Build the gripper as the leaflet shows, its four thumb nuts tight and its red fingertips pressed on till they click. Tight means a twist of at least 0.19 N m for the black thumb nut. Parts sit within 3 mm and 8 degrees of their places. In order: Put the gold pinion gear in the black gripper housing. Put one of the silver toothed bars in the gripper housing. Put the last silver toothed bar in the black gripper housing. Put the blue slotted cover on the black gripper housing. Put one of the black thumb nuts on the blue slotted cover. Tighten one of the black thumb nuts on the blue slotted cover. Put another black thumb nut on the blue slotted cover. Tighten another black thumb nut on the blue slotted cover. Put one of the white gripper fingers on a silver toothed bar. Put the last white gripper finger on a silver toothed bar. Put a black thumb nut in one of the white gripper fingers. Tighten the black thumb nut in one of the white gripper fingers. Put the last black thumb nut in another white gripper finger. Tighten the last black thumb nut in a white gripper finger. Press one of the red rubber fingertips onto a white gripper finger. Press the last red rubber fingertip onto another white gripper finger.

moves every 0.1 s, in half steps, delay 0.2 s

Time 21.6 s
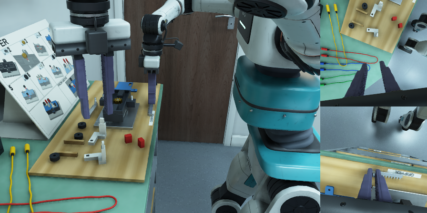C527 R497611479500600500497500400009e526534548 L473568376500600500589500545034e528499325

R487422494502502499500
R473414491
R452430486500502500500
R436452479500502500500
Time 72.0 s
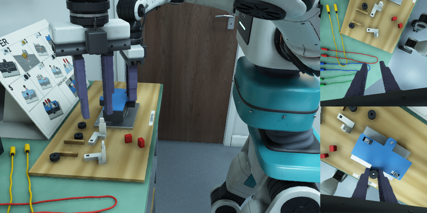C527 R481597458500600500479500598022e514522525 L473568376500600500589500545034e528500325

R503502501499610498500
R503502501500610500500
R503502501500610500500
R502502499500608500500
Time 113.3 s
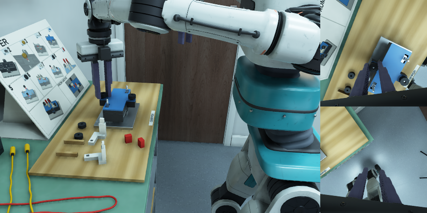C527 R526568521500600500574500567032e575521575 L459598459500600500590500543023e499521396

L501498497498588501500
L499498498498588501500
L499498498499588498500
L499498498500588500500
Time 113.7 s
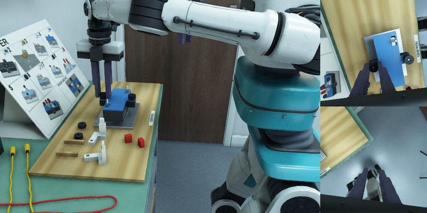C527 R526568522500600500574500567032e575521575 L459598459500600500597500476023e499521396

L499498498500590500500
L499498498498590501500
L499498498498584501500
L499498498500564500500
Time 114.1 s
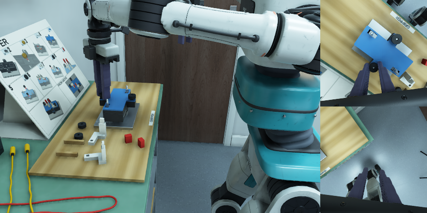C527 R526568522500600500574500567032e575521575 L459598459500600501560500420023e498523396

L500500500500490500500
hold
hold
hold
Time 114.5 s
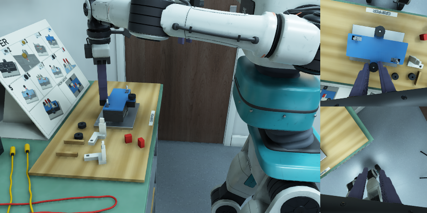C527 R526568521500600500574500567032e575521575 L459598459500600501532501405023e498524395

hold
L503498501500524500500
L503496501500546500500
L503496501500536500500
hold
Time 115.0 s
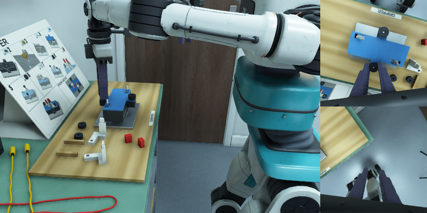C527 R526568521500600500574500567032e574521575 L459598459500600500530501405022e498524395

hold
L500500500500500500500
hold
hold
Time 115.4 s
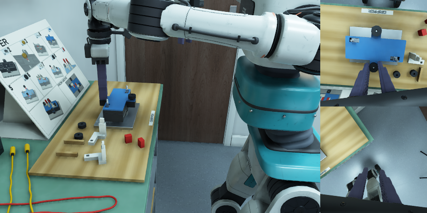C527 R526568521500600500574500567032e574521575 L459598459500600501516501401022e498524395

hold
L500500500500500500510
L500500500500500500509
hold
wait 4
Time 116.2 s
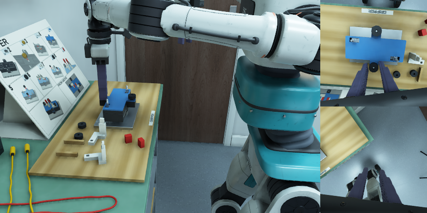C527 R526568521500600500574500567032e575521575 L459598459500600501516501401032e498524395

hold
L502480499500502500500
L502462492
L501464466
L502476437
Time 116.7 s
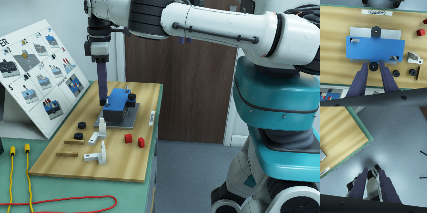C527 R526568521500600500574500567032e575521575 L459595459500600501515501401031e498523395

L500488409499498498500
L501496392499496498500
L504500385499496498500
L504502385499496498500
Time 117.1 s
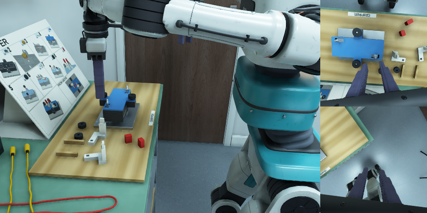C527 R526568521500600500574500567032e575521575 L459590443500600500516500401031e497519381

L502504386499494498500
L501510387
L503518398499496498500e528506422
L504526414e528504436
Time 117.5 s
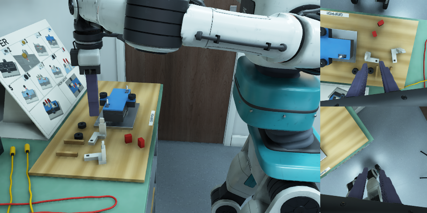C527 R526568521500600500574500567032e575521575 L460591418499600501520501402031e501519357

L502530444
L500528471
L501518490
L499506498500498500500
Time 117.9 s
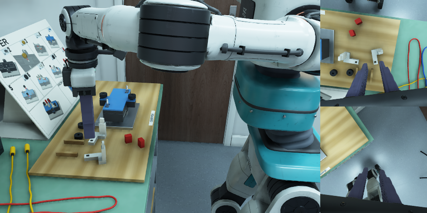C527 R526568521500600500574500567032e575521575 L461597402500600501521501402031e506520343

L500500500
hold
L500502500
L497518499
L497538499498498501500
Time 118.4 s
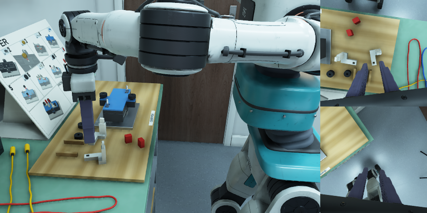C527 R526568521500600500574500567032e575521575 L461598401500600501522500402031e507522342

L497552499
L500554500
L500548500
L500536500
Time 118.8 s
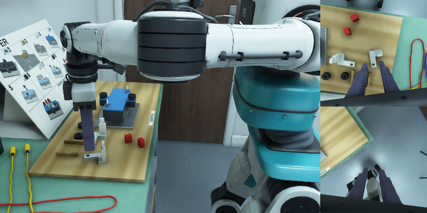C527 R526568521500600500574500567032e574521575 L460605401500600500523500403031e506525343

L500520500
L500510500
hold
hold
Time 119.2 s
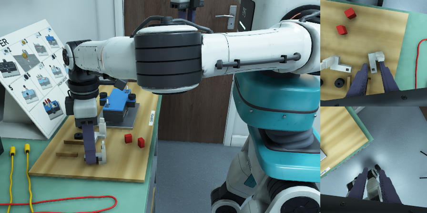C527 R526568521500600500574500567032e574521575 L460614401500600500523500403031e505529343

L500498500500500500469
hold
hold
hold
hold
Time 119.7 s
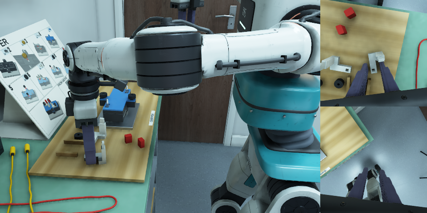C527 R526568521500600500574500567032e574521575 L460614401500600500523500403031e505529343

hold
hold
hold
L499476503500494500500
L500448507500486500500
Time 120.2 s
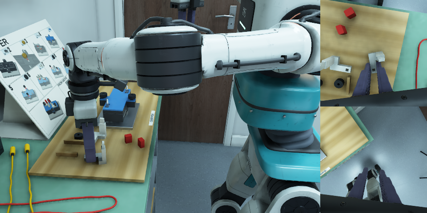C527 R526568521500600500574500567032e574521575 L460614401500600500523500403015e505529343

L503424527500464500500
L506414553500442500500
L508424578500428500500e481456555
L509444594502420499500e478462572
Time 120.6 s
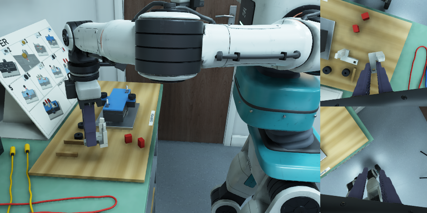C527 R526568521500600500574500567032e574521575 L461601405499600500542500409015e505524344

L509464606502414499500e476474585
L512478614500414500500e480482594
L512488609501424502500
L510496599501438502500
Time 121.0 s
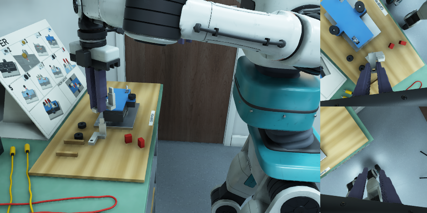C527 R526568521500600500574500567032e574521575 L463590427500600500587499451015e500516359

L505504571501458502500
L505514540501476502500
L501512516503490501500
L501504504
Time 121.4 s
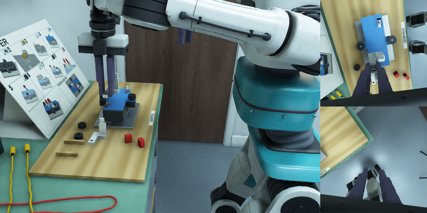C527 R526568522500600500574500567032e574521575 L464590446500600499600500490015e498515379

hold
L500498500500500500500
hold
L500502500
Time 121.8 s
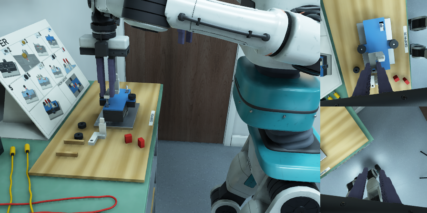C527 R526568521500600500574500567032e574521575 L465591447500600500600500493015e498516380

L500506500
L500508500
L500510500
L500510500
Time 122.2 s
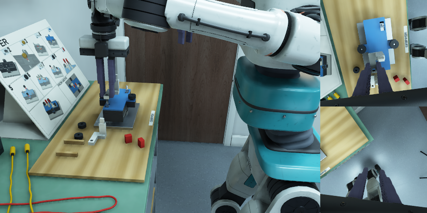C527 R526568521500600500574500567032e574521575 L465591447500600500600500493015e498516380

L502510499
L502510499
L500510500
L498508501
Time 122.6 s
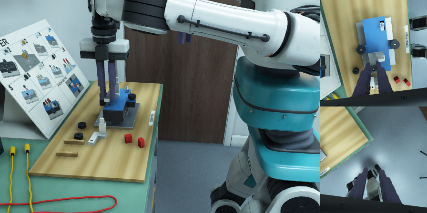C527 R526568521500600500574500567032e574521575 L465594447500600500600500493015e498517380

L500508500
L500510500
L500510500
L500508500
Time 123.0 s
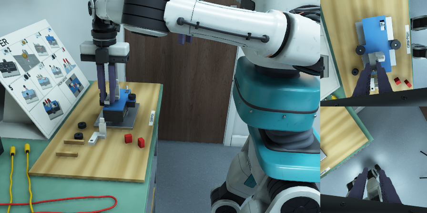C527 R526568521500600500574500567032e574521575 L465596447500600500600500493015e497518380

L500508500
hold
L500502500
hold
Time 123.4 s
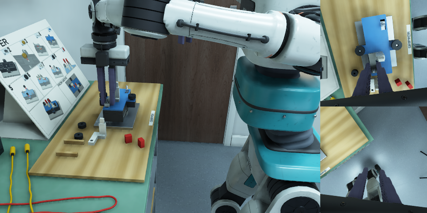C527 R526568521500600500574500567032e574521575 L465597447500600500600500493015e497519380

hold
L500502500500500500511
hold
hold
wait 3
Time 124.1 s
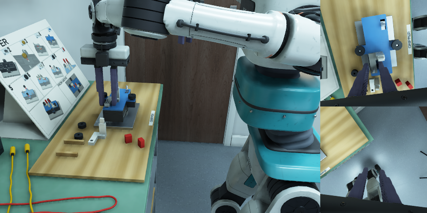C527 R526568521500600500574500567032e574521575 L465598447500600500600500493026e497519380

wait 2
L500480500
L501460497
L499458484
L498468468500502500508
L494484444
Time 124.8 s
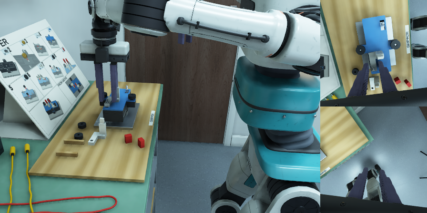C527 R526568521500600500574500567032e574521575 L465593447500600500600500493026e497517380

L492502426500504500500
L495522429
L497536447499504498500
L499538472e503508479
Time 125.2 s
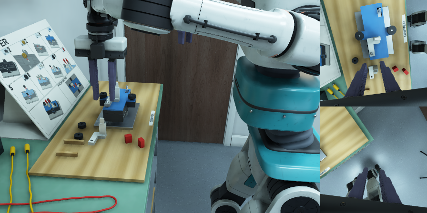C527 R526568521500600500574500567032e575521575 L464590435499600500600501491034e499515369

L498532489e502504492
L499518496e499508498
hold
hold
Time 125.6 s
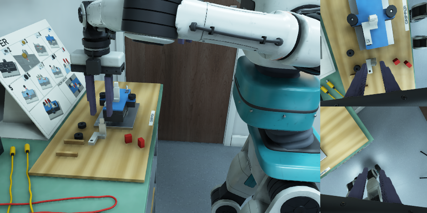C527 R526568521500600500574500567032e575521575 L463597428500600500599500489034e499518363

hold
L501514502
L501532502
L500544500
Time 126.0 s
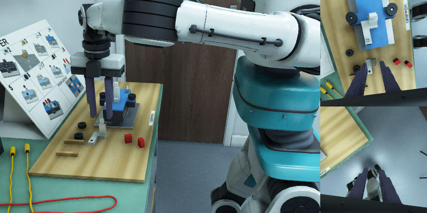C527 R526568521500600500574500567032e575521575 L463598427500600500599500489034e499518363

L499546498
L500540500
L501530502
L498516501
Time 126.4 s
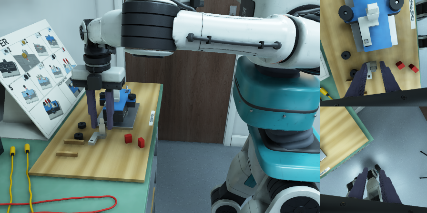C527 R526568521500600500574500567032e575521575 L463608427500600500599500489034e498523363

L500506500
L500502500
hold
L500500500500500500466
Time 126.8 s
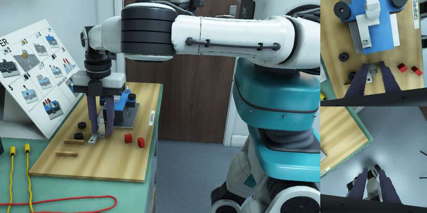C527 R526568521500600500574500567032e575521575 L463611427500600500599500489034e498525364

hold
hold
hold
hold
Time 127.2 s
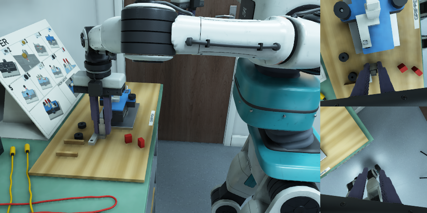C527 R526568521500600500574500567032e575521575 L463611427500600500599500489017e498525364

hold
L500476500500492500500
L501450502500478500500
L502430506500448500500
L503424512500418500500
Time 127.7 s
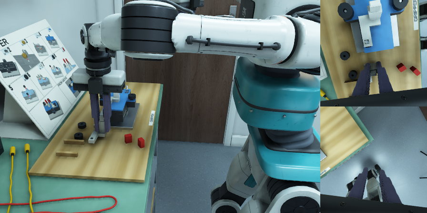C527 R526568521500600500574500567032e575521575 L463607427500600500600500495017e498524363

L503426519500404500500e507450514
L505436526500402500500
L506446527500404500500
L506454532500408500500
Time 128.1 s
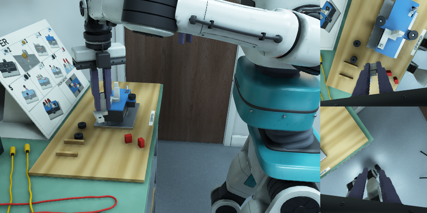C527 R526568521500600500574500567032e575521575 L464591431500600500584500554017e499515365

L507462536500412500500
L507468541500412500500
L510472544500408500500
L510476548501406502500
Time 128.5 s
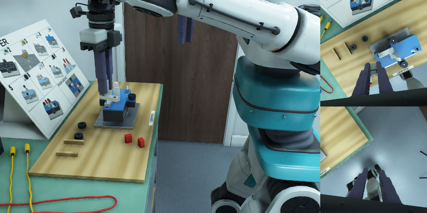C527 R526568521500600500574500567032e574521575 L466582438500600500529500596017e500508371

L511482553501404502500e509474551
L511486557500402500500
L513490556500406500500
L511496553501416502500
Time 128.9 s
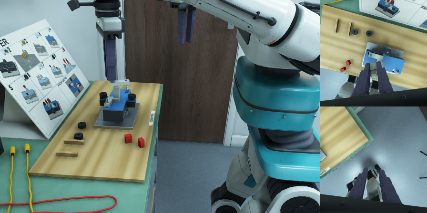C527 R526568521500600500574500567032e574521575 L468577449500600500457500590017e502502381

L507504541501434502500
L505514530500448500500
L503532519502444499500
L503548512503436501500
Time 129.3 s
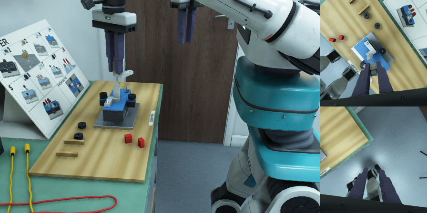C527 R526568521500600500574500567032e574521575 L470577460500600500414500552017e504500393

L502548506500446500500
L502536503500462500500
L501520502500480500500
hold
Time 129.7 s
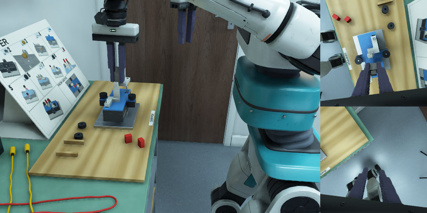C527 R526568521500600500574500567032e574521575 L470586462500600500401500512017e504503397

hold
L499500498500500500500
hold
L500500500
hold
L500502500
L500506500
L500510500
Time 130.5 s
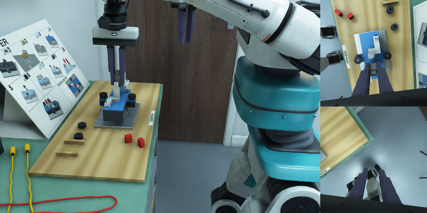C527 R526568521500600500574500567032e575521575 L470588462500600500400500507017e503504397

L500510500
L500510500
L500510500
L500508500
